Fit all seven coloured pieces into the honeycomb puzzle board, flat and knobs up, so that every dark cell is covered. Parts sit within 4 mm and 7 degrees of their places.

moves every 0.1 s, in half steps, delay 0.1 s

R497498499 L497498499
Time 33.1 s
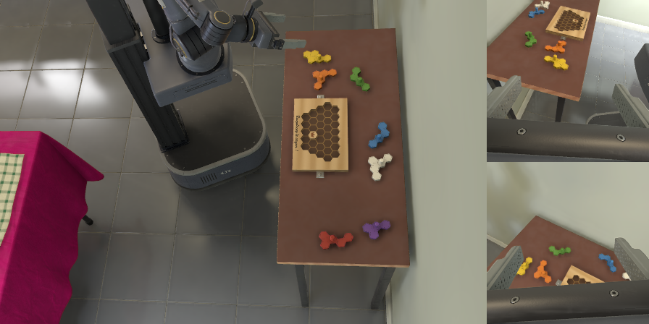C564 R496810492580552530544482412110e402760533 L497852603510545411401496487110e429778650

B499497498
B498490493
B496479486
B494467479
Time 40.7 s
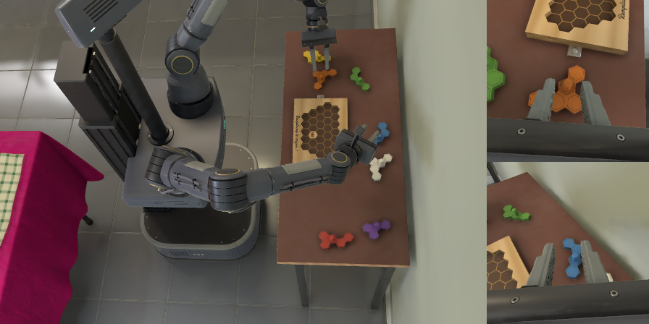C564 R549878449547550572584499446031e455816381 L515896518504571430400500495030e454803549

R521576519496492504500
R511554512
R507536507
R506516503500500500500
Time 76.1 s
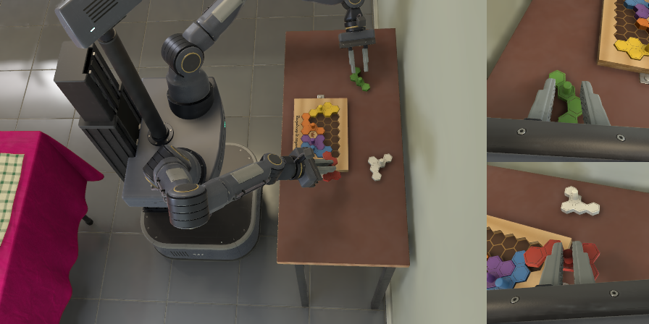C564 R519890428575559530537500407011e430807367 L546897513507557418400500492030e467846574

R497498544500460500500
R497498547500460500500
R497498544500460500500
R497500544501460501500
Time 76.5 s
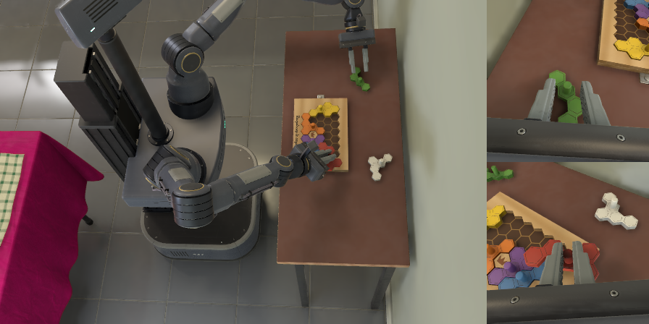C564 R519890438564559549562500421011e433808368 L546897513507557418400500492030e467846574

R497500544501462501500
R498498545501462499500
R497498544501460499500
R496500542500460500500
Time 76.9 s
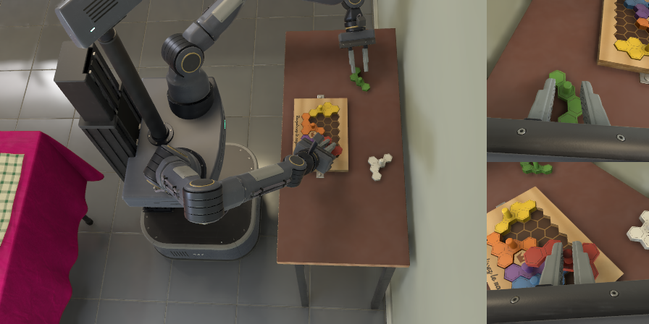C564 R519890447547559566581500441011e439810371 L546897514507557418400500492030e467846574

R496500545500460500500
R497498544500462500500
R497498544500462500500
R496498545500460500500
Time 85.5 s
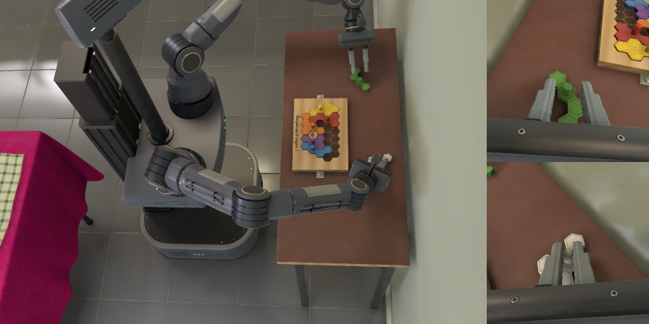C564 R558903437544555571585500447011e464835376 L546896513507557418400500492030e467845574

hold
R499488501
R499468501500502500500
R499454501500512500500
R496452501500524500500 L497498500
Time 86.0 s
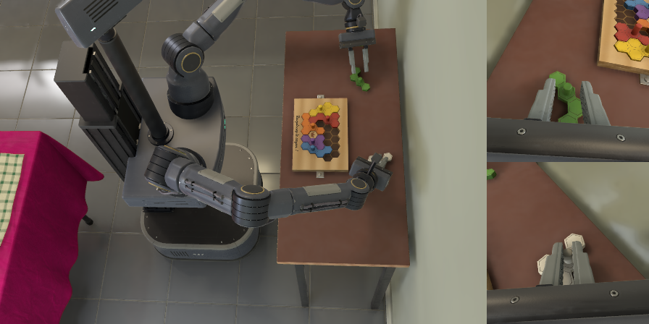C564 R558900437544555571585500447010e463833376 L546896513506557418400500492030e467845574

R490460504500534500500
R486468505500538500500
R483476508500540500500
R483482511500540500500
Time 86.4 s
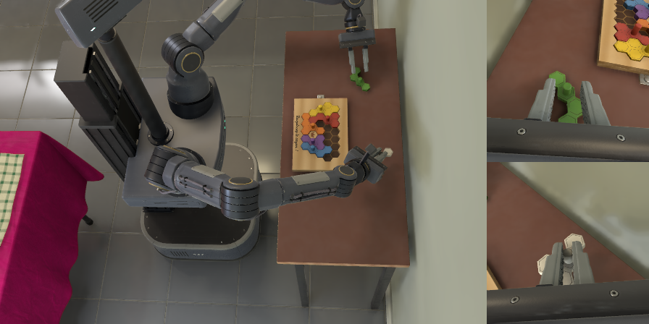C564 R556892438558555560572500430010e458822377 L546896513506557418400500492030e467845574

R480488511500538500500
R477490513500538500500
R474494513500540500500
R476496512500540500500e497466549
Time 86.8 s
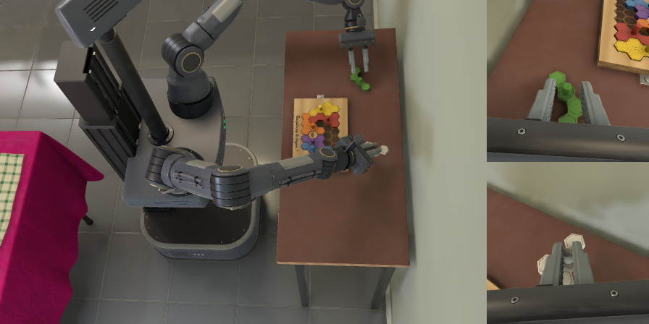C564 R552889440573555541549500413010e454813382 L546896513506557418400500492030e467845574

R477498513500540500500
R477498513500538500500
R476498512500540500500
R474498510500540500500
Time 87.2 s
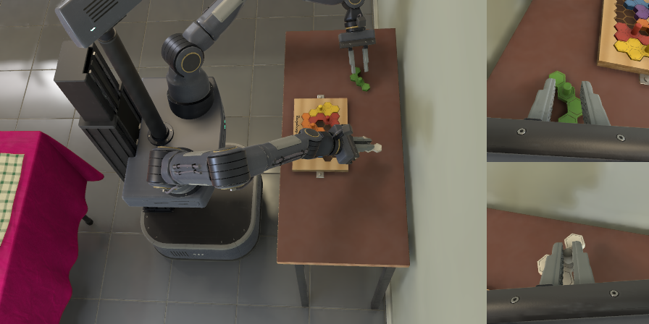C564 R548889443581555520524500403010e453807392 L546897513506557418400500492030e467845574

R473500512499540501500
R474502510499538501500
R474500513499538499500
R474498513499540499500
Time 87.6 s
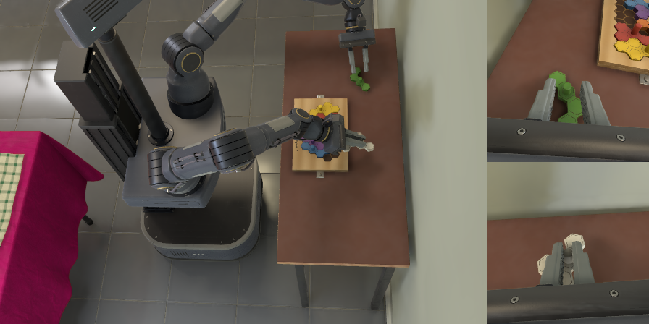C564 R543889446583555496495500400010e455805403 L546896513507557418400500492030e467845574

R474500513500540500500
R474500513500538500500
R476500512500538500500
R474498513500540500500
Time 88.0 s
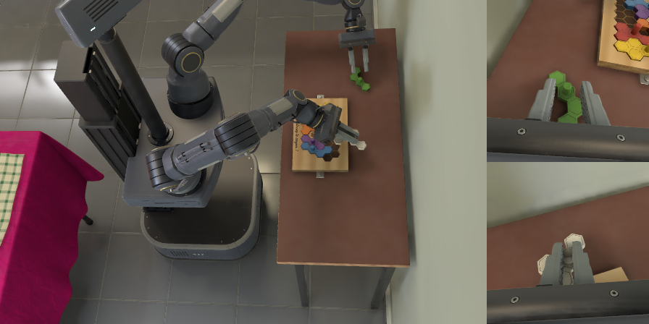C564 R538889449579555473468500405010e459806414 L546897513507557418400500492030e467845574

R473500512500540500500
R471500513500540500500
R473500512500538500500
R473498512500538500500
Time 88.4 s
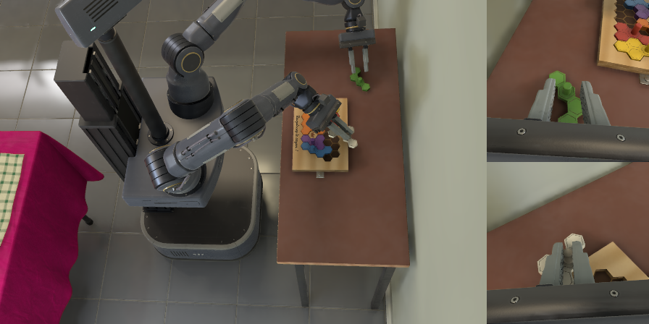C564 R532889451568555452443500418010e462810425 L546897513507557418400500492030e467845574

R473500512500540500500
R474500513500540500500
R474502513499538499500
R473502512499538499500
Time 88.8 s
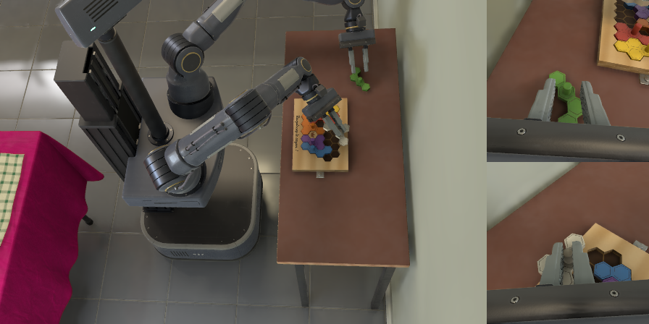C564 R527890454552555435422499437010e465815435 L546897513507557418400500492030e467845574

R471504513500538500500
R470506515501538499500
R470514515500532500500
R476526512500520500500
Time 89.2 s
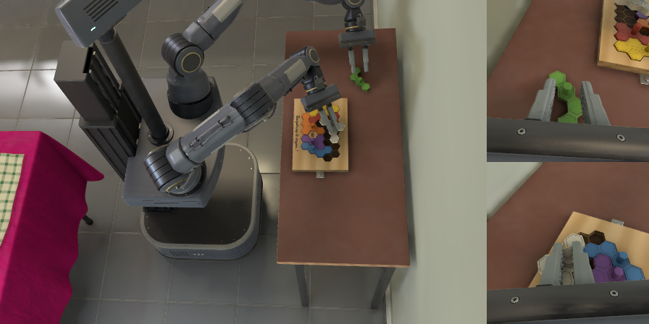C564 R521891458532555423408500461010e467821444 L546897513507557418400500492030e467845574

R483530508500510500500e500520527
R491524503e496508523
R494512500e497504514
R497504497e500502506
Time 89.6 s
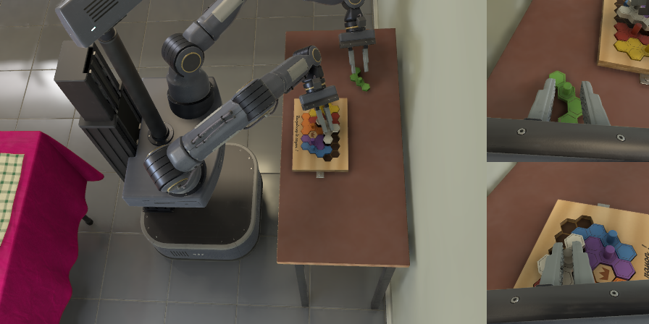C564 R518896460525555420404499470010e467825449 L546897513507557418400500492030e467845574

R499500499
hold
hold
hold
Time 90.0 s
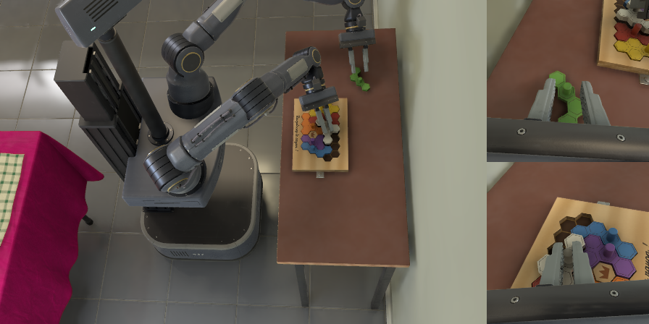C564 R518897460525555420405499470010e467825449 L546897513507557418400500492030e467845573

hold
R499498496
hold
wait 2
R499502499501502499500 L499506490
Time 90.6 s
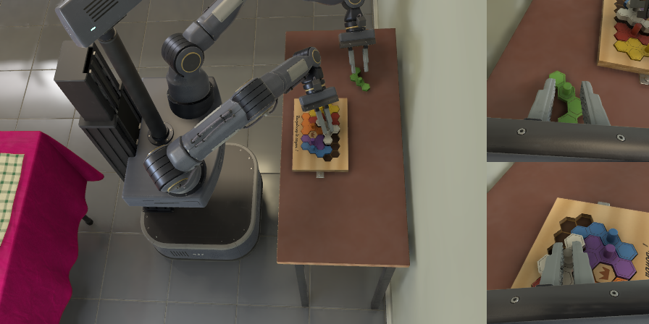C564 R518897459525555420405499470010e467825449 L546897513507557418400500492030e467845574

R497506497501504499500 L499514482
R497508497 L499522476e509522497
R497506497 L498522480e509520497
R499508499 L499518484
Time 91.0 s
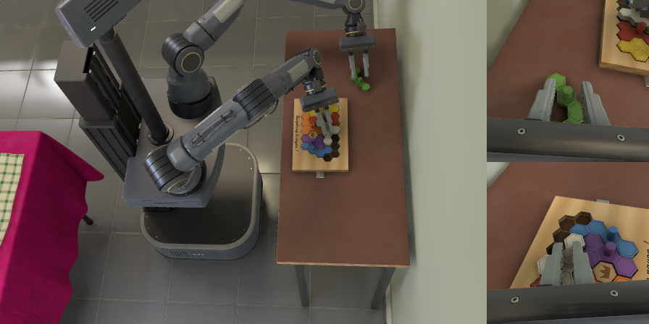C564 R518898459523555420404500472010e467826449 L546900510506557418400500493030e468847573

R499510499 L499512490
R499510499
R499508499 L499502499
hold
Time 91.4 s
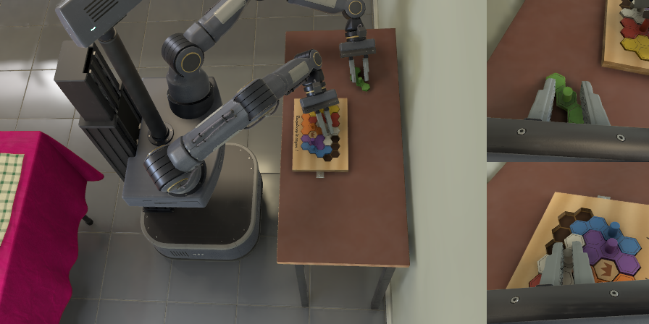C564 R518900459524555420404500472010e468827450 L547903508506557418400500492030e469849573

hold
R497500497500500500520 L499498499500500500470
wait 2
R499500499
hold
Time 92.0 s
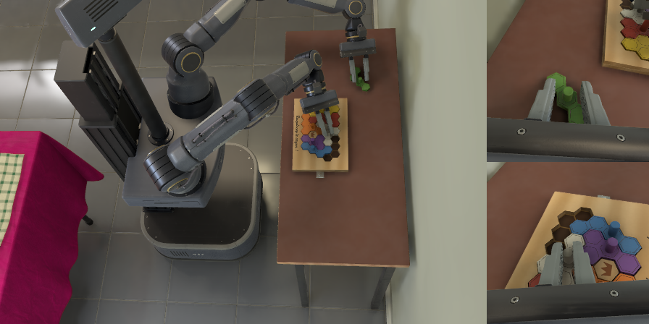C564 R518901459523555420404500472019e468827450 L547903508506557418400500492027e469849573

hold
R499494499 L497494497
R497478497 L497478497
R495460491 L497458497500496500500
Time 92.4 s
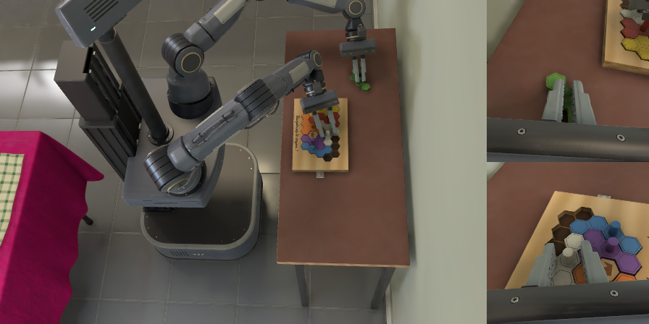C564 R518901459523555420404500472030e468827450 L547902508506557418400500492009e469849573

R486452461500492500500 L496448493500484500500
R477454428500486500500 L493448484500470500500
R472464403501478499500 L492458477500464500500
R469478400501472499500 L491470473500462500500
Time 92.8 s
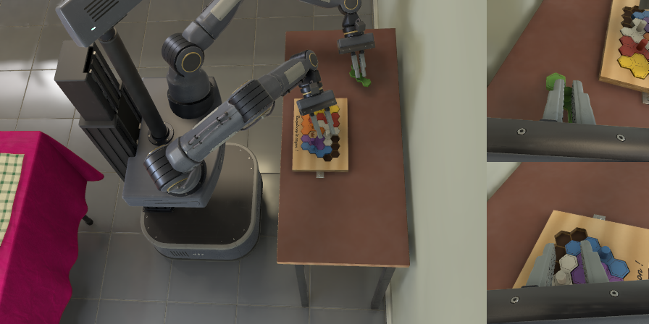C564 R516892452528555421406500467030e464817442 L546894507515557419402500481009e464840575

R470482397500468500500 L490482471500460500500
R468484398499468501500 L487488468500462500500
R471482399499470501500 L487494468500462500500
R471482399500470500500 L488496467501462499500
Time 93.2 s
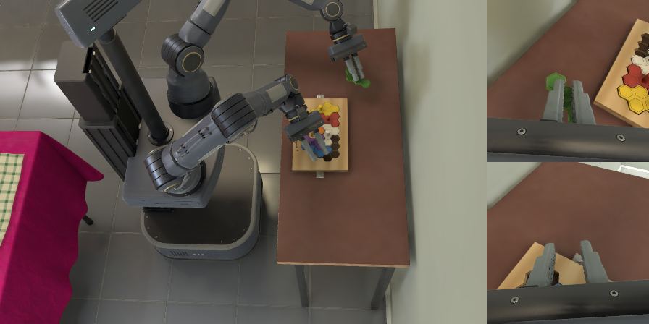C564 R510888431544555429415500447030e455803423 L544889501537557426410500455009e457829576

R469484400500468500500 L488498467501462499500
R468484396500468500500 L487498466500462500500
R469484400501470501500 L487498468500462500500
R469482400501470501500 L487498468500460500500
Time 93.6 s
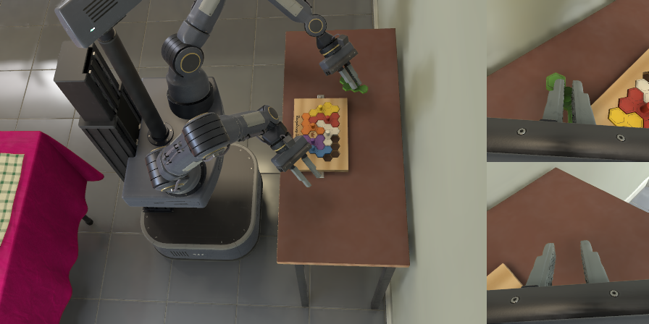C564 R504885410559555441429500429030e439793404 L542889494555557439426500433009e454818570

R469482400500468500500 L487498468501460499500
R469482400499468499500 L487498468501462499500
R469482403500468500500 L487498471500462500500e501446392
R471482407500470500500 L487500471500462500500e499454391
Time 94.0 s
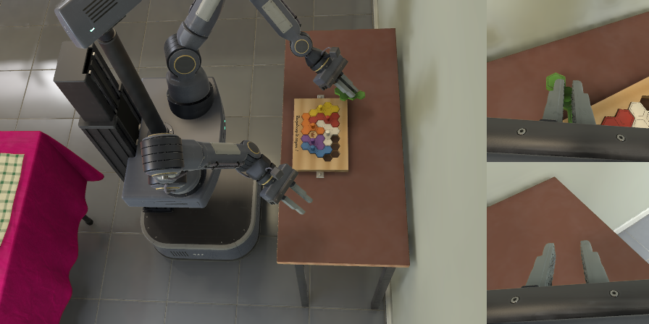C564 R498881389571555456447500415030e414788391 L540889488570557457447500415009e454806553

R472484414500476500500 L487498468501460499500e499466394
R477488428500484500500 L487500471503460500500e499478402
R483490447500490500500 L485500470501462501500e499484408
R487494468 L485500470500462500500
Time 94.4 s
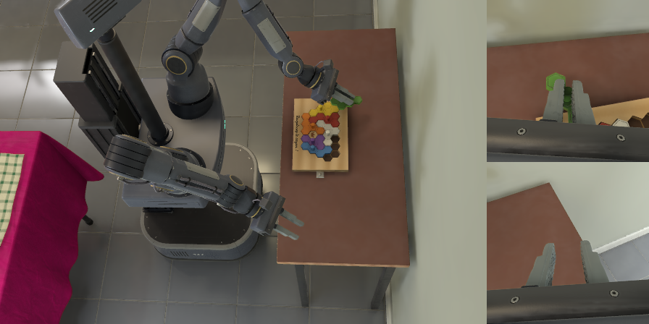C564 R493878371577555468462501408030e397786391 L537889482579557478473500404009e454798532

R495496486 L485500470500462500500
L485500470500462500500
R499498501 L485500470500462500500
L484500471500462500500
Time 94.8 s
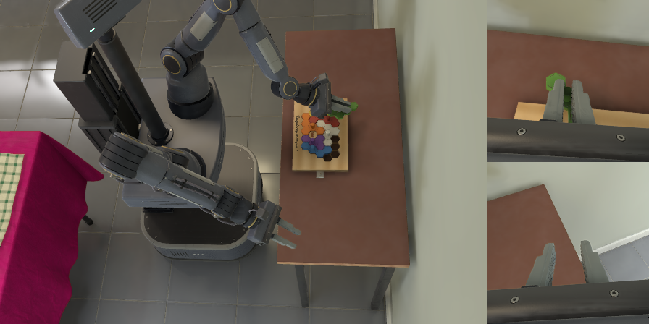C564 R491878366578555470464501407030e395786392 L535889475582557500500500400009e454797516

L483500470500460500500
L484500471500462500500
L483500470500462500500
L484500471500462500500
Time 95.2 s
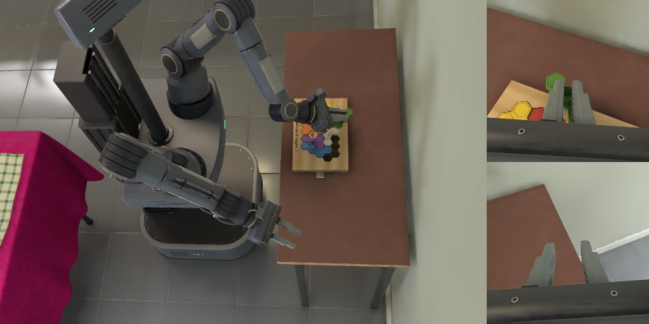C564 R491878366578555470464501407030e395786392 L532890469579557523528501404009e456801502

L484500471500462500500
L484500471499462499500
L484500471499462499500
L484502468500462500500
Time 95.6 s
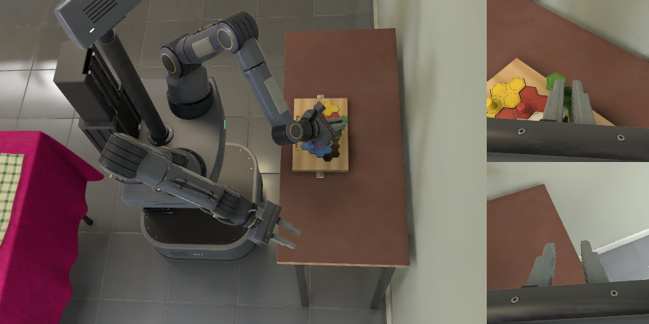C564 R491878366578555470464501407030e395786392 L529890463570557544553501415009e458807490

L483506467500462500500
L481510465500466500500
L483520470500476500500
L485530475500486500500
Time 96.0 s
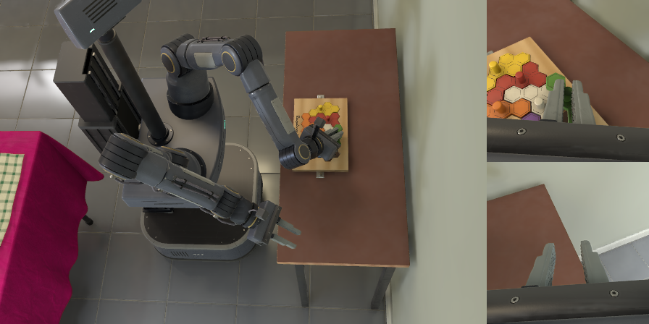C564 R491878366578555470464501407030e395786392 L525891455555557561574501432009e459817478

L492528488
L497520497
L501508501
hold
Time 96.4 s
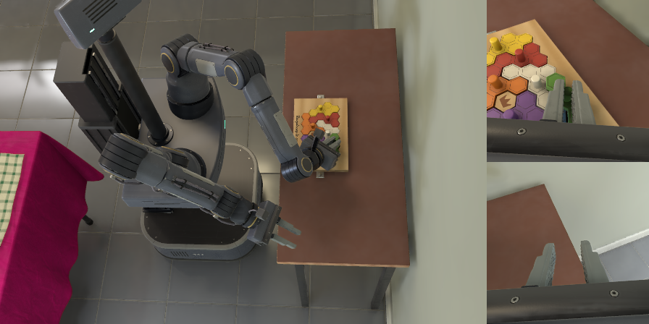C564 R491878366578555470464501407030e395786392 L524897452551557564578501437009e460823473

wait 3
L497498503
R498498504 L498498504
L498498504
R498498504
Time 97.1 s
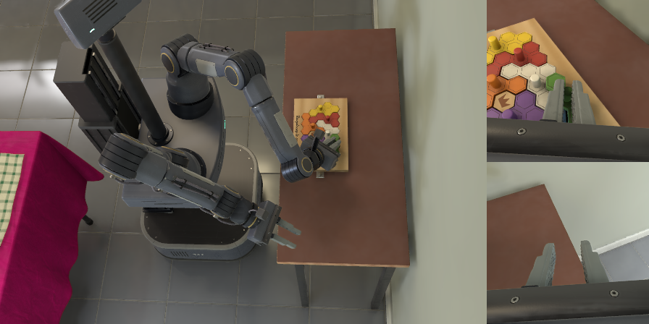C564 R491878367578555470464501407030e395786392 L524897452552557564578501437009e460824473

hold
hold
L498500504499500499500
hold
L498500504499500499500
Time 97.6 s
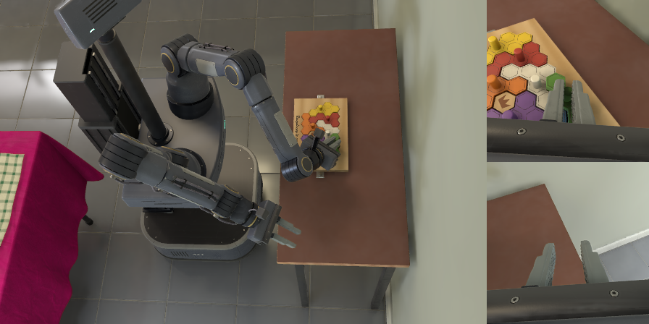C564 R491878367578555470464501407030e395786392 L524898452552557564577500437009e460823473

L500500503499500499500
L500502503
L500504503
L499508501
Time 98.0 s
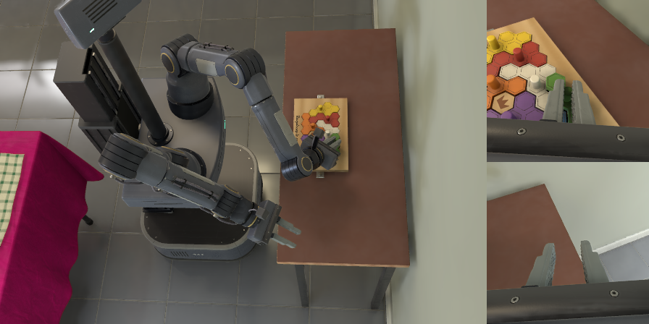C564 R491878367578555470464501407030e395786392 L524898453552557563578499437009e461823474

L499510501
L499510501
L497506503
L499502501
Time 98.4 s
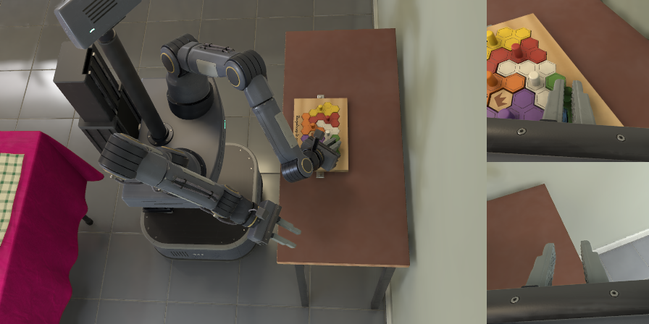C564 R491878367578555470464501407030e395786392 L524900453552557563577499437009e461824473

L499500501
hold
hold
L499498501500500500521
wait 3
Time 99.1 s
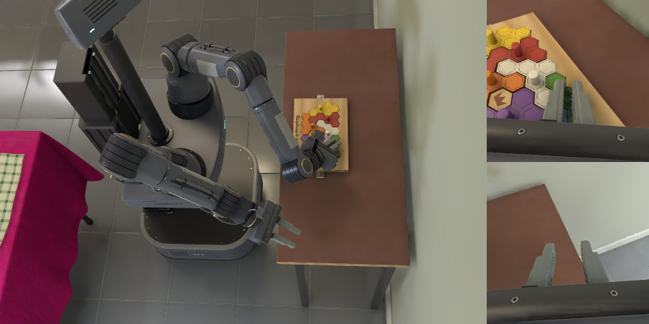C564 R491878367578555470464501407030e395786392 L524901453552557564577500437009e461825473

hold
hold
L497488503
L498468504
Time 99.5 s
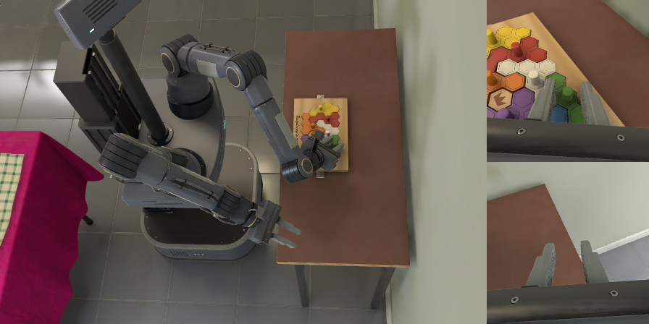C564 R491878367578555470464501407030e395786392 L524901453552557564577500437030e461825473

L496452520499508499500
L496450548500518500500
L496452575500528500500
L496464586500536500500
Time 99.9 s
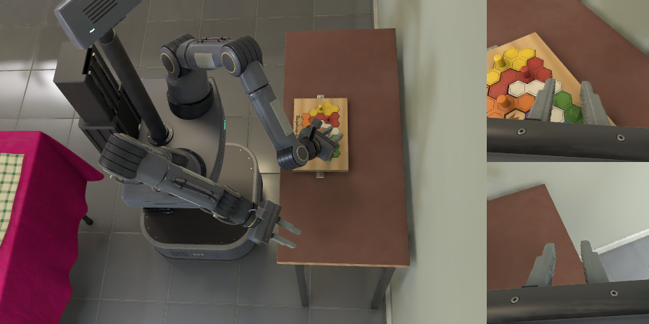C564 R491878367578555470464501407030e395786392 L524892459558557559572499430030e459816479

L493472589500538500500
L491476590500540500500
L491476590500538500500
L493476589501538501500
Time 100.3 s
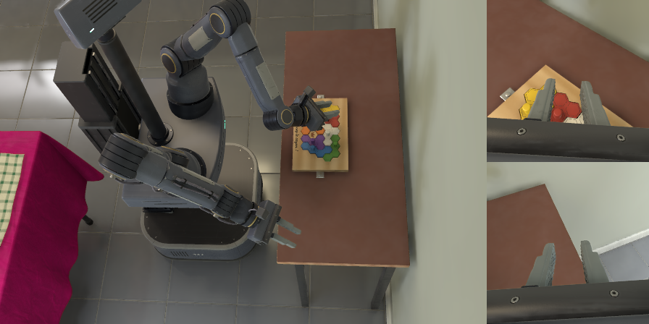C564 R491878367578555470464501407030e395786392 L523886477572557540550499413030e453800500

L493476589501538501500
L491478587500538500500
L491478585500536500500
L492480573500530500500
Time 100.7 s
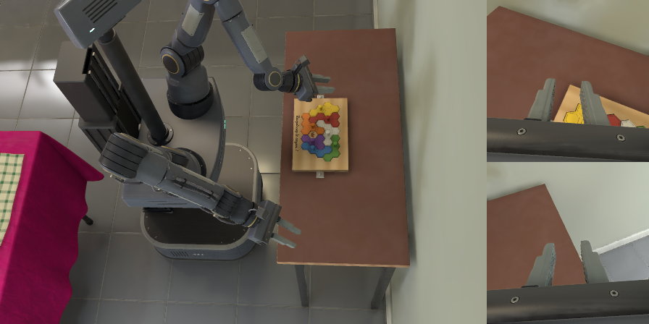C564 R491878367578555470464501407030e395786392 L521881495580557520524499403030e443790522

R499498501 L494482561500520500500
L494488541500510500500
L496494525
hold
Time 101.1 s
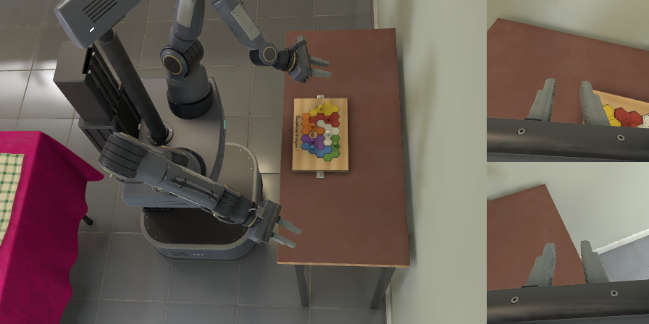C564 R491878367578555470464501407030e395786392 L520878506582557509511500401030e433787535

L500498503500500500500
hold
hold
L497498500
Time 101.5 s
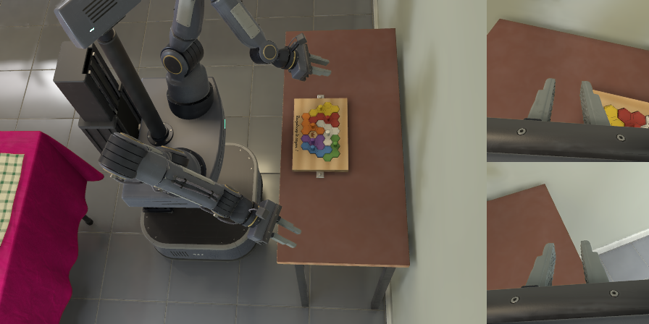C564 R491878367578555470464501407030e395786392 L520878507582557509511500401030e432787536

hold
hold
hold
hold
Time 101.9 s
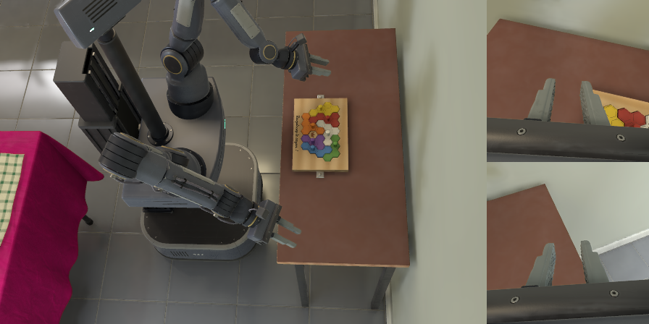C564 R491878367578555470464501407030e395786392 L520878507582557509511500401030e432787536

hold
hold
hold
hold
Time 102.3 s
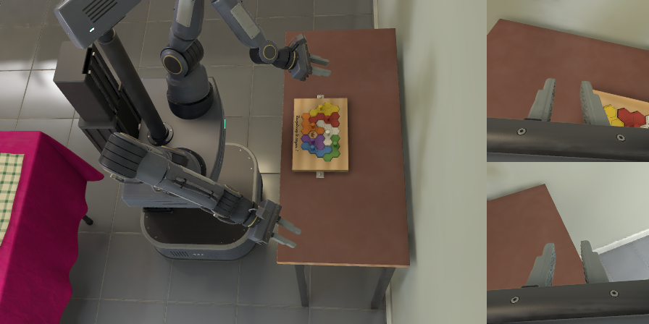C564 R491878367578555470464501407030e395786392 L520878507582557509511500401030e432787536

done
